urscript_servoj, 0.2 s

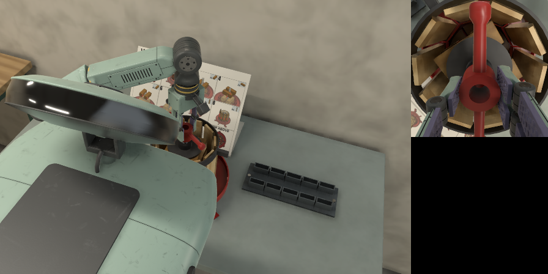R joints -67 108 54 122 53 108 56, 536 -2 274, -1 -1 -100, -84 54 1, 40. Torso joints 618. Base. Camera -214 -268 1068, 67 18 -72, 32 -95 6
servoj([-1.1770, 1.8929, 0.9388, 2.1350, 0.9178, 1.8771, 0.9708])
rq_move(171)
set_torso([0.618])
set_base([0.000, 0.000, 0.0000])

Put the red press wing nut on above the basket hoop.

servoj([-1.1762, 1.8922, 0.9396, 2.1378, 0.9185, 1.8814, 1.4037])
rq_move(252)
set_base([0.000, 0.000, 0.0001])
